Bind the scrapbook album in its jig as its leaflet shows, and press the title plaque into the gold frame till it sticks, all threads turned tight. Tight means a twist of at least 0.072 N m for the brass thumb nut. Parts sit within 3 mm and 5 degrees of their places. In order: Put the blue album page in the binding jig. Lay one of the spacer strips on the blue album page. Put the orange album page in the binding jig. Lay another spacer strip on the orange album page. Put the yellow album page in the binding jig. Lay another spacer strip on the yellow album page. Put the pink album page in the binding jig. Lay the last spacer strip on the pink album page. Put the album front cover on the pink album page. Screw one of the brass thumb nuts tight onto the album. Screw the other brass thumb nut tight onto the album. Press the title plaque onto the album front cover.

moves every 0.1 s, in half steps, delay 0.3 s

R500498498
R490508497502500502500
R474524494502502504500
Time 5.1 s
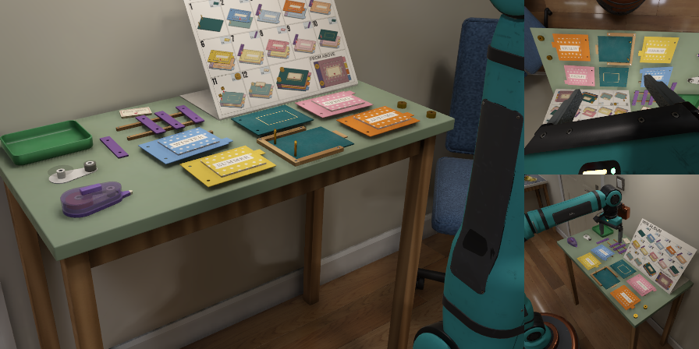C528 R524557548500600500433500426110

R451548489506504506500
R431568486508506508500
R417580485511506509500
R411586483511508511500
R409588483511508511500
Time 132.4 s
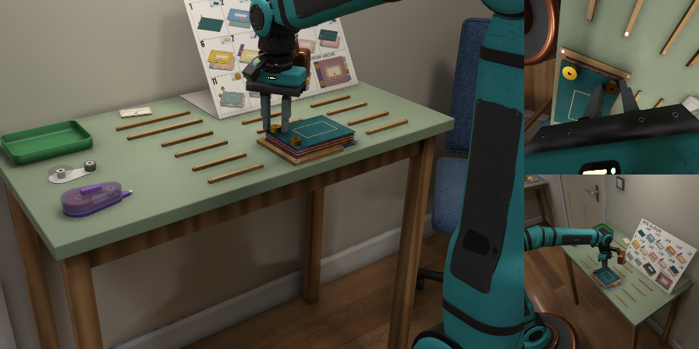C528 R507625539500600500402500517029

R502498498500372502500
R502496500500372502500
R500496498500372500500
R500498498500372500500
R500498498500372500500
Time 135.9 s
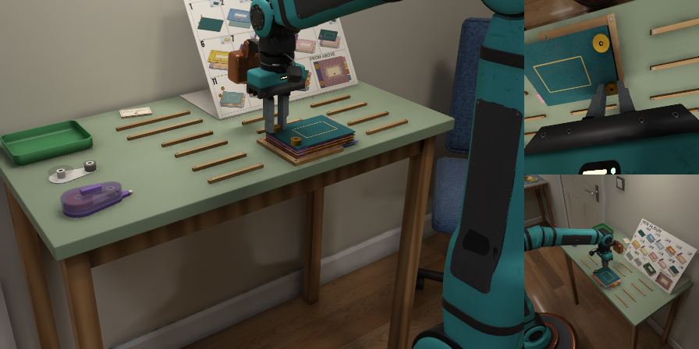C528 R507625539500600500408500461021

R502498498500628500500
R502498498500628500500
R502498498500628500500
R502498498500628500500
R502498500498628500500
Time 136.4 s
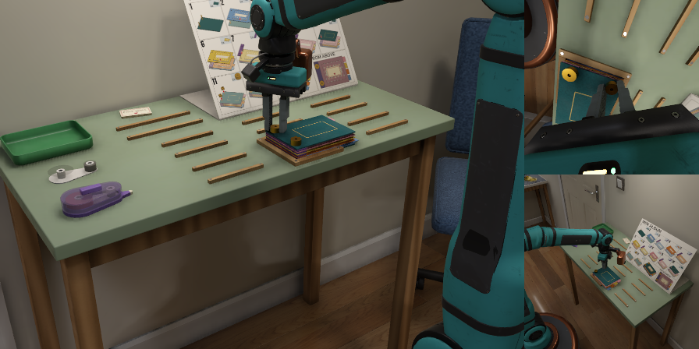C528 R507625539499600500418499557021

R502498500498628500500
R502498500498630500500
R502498498500630500500
R502498498500626500500
R502498498498592500500
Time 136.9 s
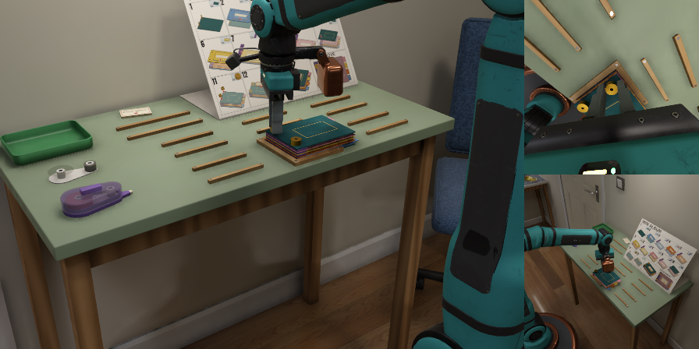C528 R507625539499600500505500600021

hold
R502498498500514500500
R502498498500502500500
hold
R502498500500496500510
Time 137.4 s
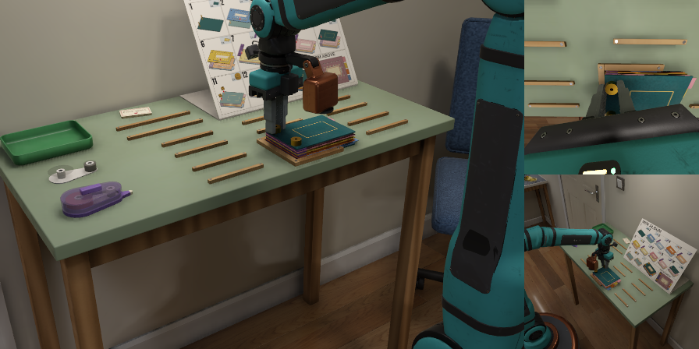C528 R507625539500600500570500572021

R502498500500462500508
R500496500500420500500
R500496498500386500500
R500496498500374500500
R502498498502372500500
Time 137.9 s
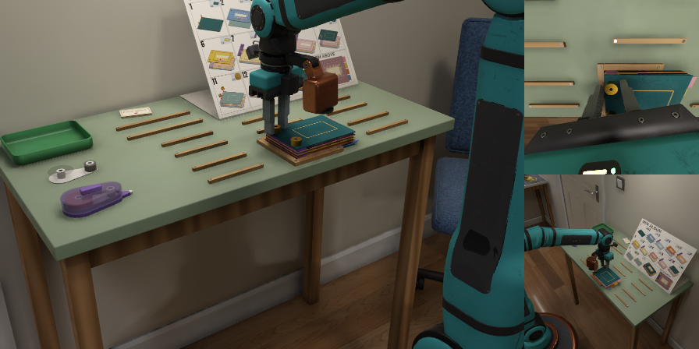C528 R508625539500600500560500580029

R500498498502372500500
R500498498502370500500
R500498498502370500500
R502498498502372500500
R502498498502372500500
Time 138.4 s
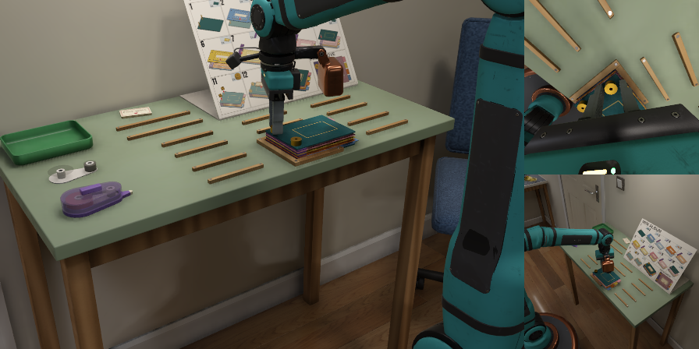C528 R507625539500600500467500594029

R502496498500372500500
R500496498500372500500
R500498498500372500500
R502498498502372500500
R502498498500372500500
